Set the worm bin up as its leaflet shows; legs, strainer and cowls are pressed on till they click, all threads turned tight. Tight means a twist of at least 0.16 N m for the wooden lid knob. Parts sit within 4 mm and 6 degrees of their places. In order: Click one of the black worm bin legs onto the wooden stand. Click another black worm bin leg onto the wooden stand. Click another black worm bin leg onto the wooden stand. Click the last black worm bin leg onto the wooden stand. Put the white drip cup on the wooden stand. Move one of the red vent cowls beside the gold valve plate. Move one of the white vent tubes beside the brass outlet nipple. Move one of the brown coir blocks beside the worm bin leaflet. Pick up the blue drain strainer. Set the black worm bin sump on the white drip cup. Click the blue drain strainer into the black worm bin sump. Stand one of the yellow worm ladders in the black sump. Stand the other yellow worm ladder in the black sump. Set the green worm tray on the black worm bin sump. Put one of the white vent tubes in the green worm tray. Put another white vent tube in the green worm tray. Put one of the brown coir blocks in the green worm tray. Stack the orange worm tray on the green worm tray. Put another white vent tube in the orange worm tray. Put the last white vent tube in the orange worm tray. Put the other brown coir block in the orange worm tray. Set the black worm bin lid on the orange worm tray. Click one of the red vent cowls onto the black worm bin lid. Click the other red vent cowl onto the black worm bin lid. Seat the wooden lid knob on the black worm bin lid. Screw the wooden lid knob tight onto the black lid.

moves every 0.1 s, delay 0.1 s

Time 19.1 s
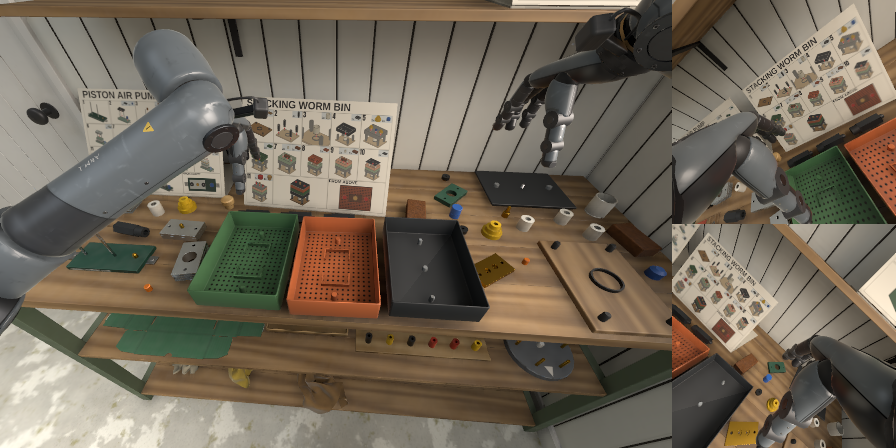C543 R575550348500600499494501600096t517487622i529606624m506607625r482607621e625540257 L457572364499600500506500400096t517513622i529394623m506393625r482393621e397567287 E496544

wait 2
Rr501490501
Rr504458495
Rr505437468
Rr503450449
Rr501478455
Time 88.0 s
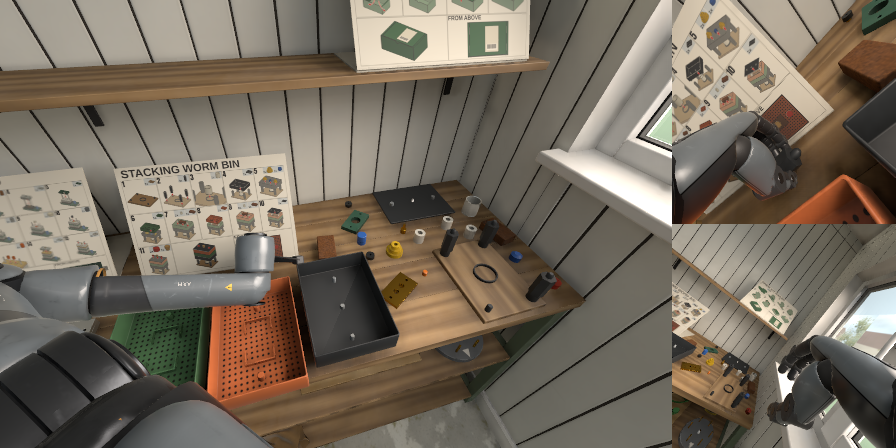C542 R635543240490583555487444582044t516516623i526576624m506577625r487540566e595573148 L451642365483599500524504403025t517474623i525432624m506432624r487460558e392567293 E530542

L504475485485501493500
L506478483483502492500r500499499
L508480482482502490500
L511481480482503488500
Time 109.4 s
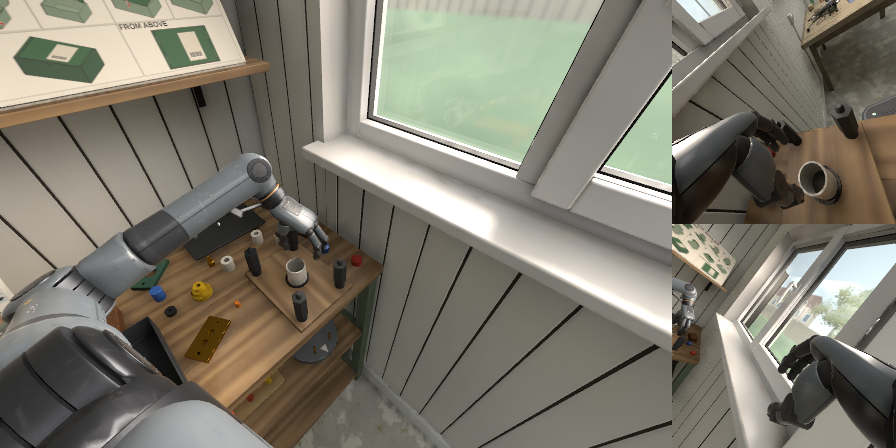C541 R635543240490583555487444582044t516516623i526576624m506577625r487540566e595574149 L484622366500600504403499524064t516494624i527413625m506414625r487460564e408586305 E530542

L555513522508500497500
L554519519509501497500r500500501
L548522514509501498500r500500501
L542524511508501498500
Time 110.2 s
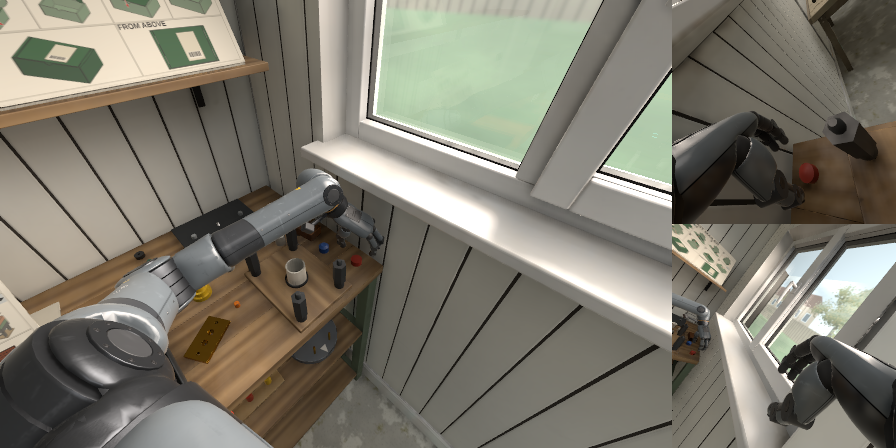C542 R635543240490583555487444582044t516516623i526576624m506577625r487540566e595573148 L516636377505598521403499525064t517494624i527413625m506413625r487460567e429596315 E530542

hold
L499500499500500500500
L499502500t500497500i500503500m500503500
L498514502t500495500i500505500m500505500
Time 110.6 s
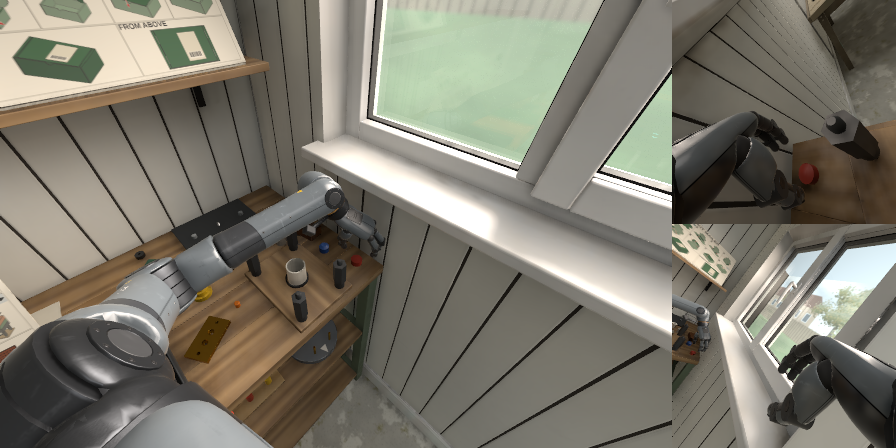C541 R635543240490583555487444582044t516516623i526576624m506577625r487540566e595573148 L516637377505597522403499525063t517494624i527414625m506414625r487460567e429596315 E530542

L496526502i500505500m500505500
L496528502t500495500i500505500m500505500
L497522501500500499500t500496500i500505500m500505500
L499515500t500496500i500505500m500505500
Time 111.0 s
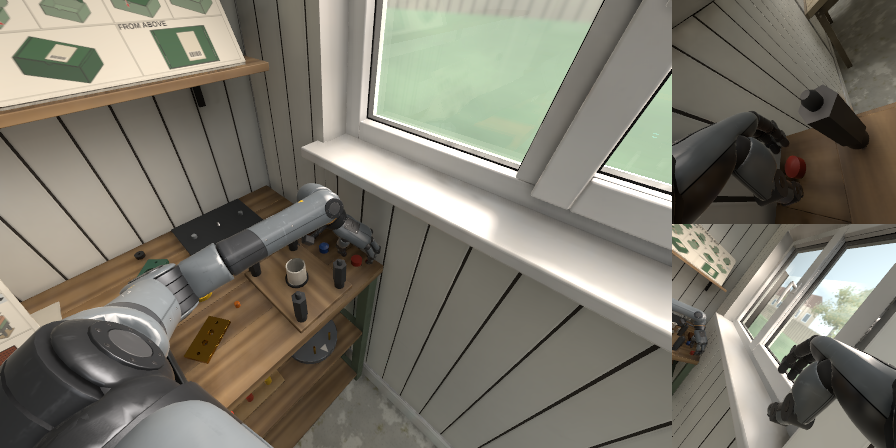C542 R635543240490583555487444582044t516516623i526576624m506577625r487540566e595573148 L515647378506597522403500525051t517488624i527420625m506420625r487460567e430599313 E530542

L500508500t500496500i500505500m500505500
L500503500t500496500i500505500m500505500
Lt500496500i500505500m500505500
Lt499496500i500505500m500505500
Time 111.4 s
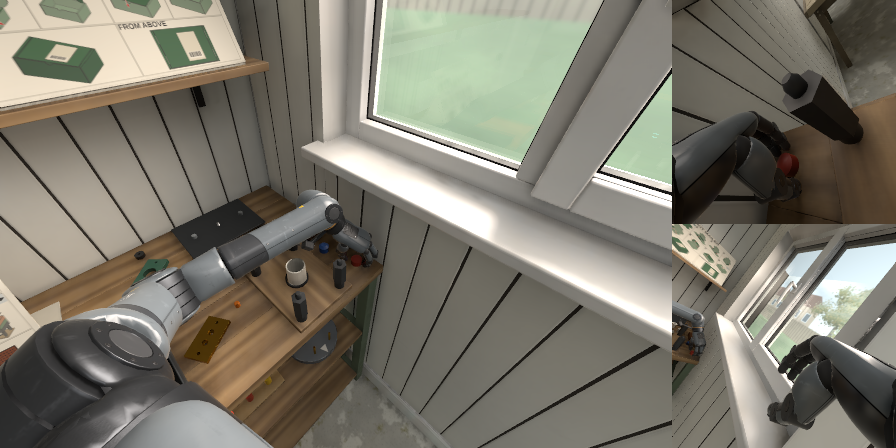C542 R635543240490583555487444582044t516516623i526576624m506577625r487540566e595573148 L515649378506597522403500525040t517483624i526427625m506427625r487460567e430599312 E530542

Lt499496500i500505500m500505500
Lt500496500i500505500m500505500
Lt500495500i500505500m500505500
Lt500495500i500505500m500505500
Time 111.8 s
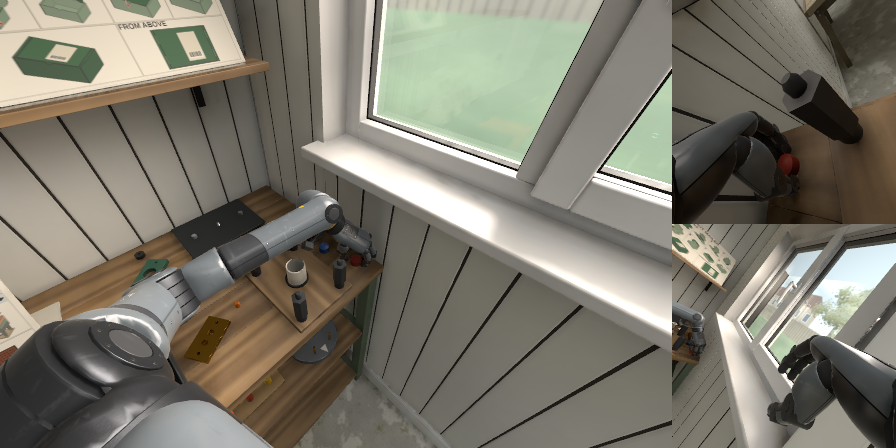C542 R635543240490583555487444582044t516516623i526576624m506577625r487540566e595573148 L515649378506597522403500525029t517478624i525433625m506433625r487460567e430599312 E530542

Lt500495500i500505500m500506500
Lt500495499i500503499m500503499
Lt502482495i499507497m500507496r500500498
Lt503471491i499512496m500512494r500500497
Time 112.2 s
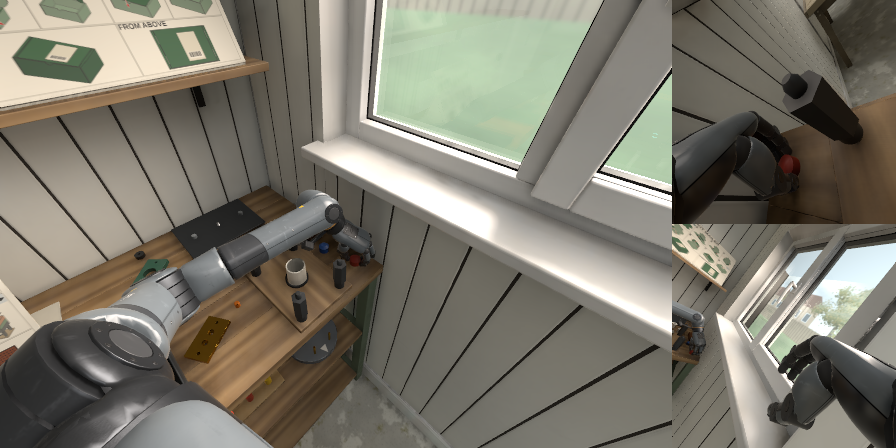C542 R635543240490583555487444582044t516516623i526576624m506577625r487540566e595573148 L515649378506597522403500525025t517476624i525435624m506435625r487460566e430599312 E530542

Lt503469489i499514495m500514493
Lt503469489i499516495m500515493r500500497
Lm500516494r500500497
L499498499500501500500r500500497
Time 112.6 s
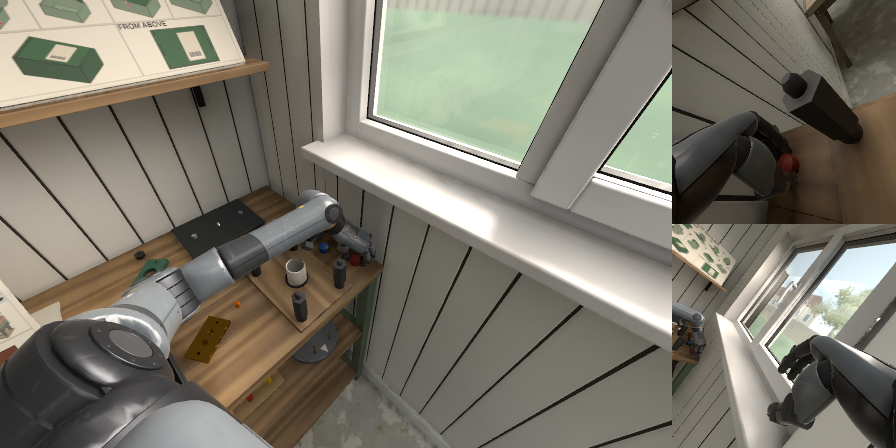C542 R635543240490583555487444582044t516516623i526576624m506577625r487540566e595573148 L515649378506597522403500525023t516475623i525435624m506435625r487460562e430599312 E530542

L496488494r500500497
L492475488500502500500
L491459487500503500500m500516493r500499497
L490448488499504501500
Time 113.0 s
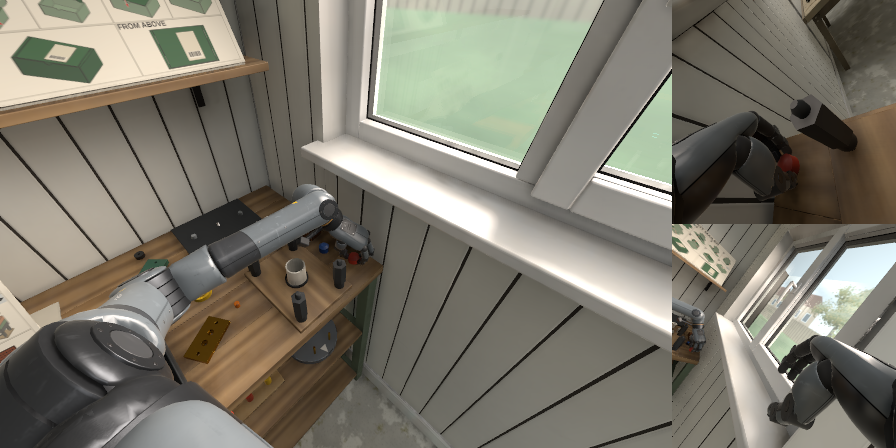C542 R635543240490583555487444582044t516516623i526576624m506577625r487540566e595573148 L512639374507597522404500528023t516475623i525435624m506435625r487459559e424596312 E530542

L485445489498505501500
L477452488498507500500r500499499
L462470483497509499500
L450490477497511499500
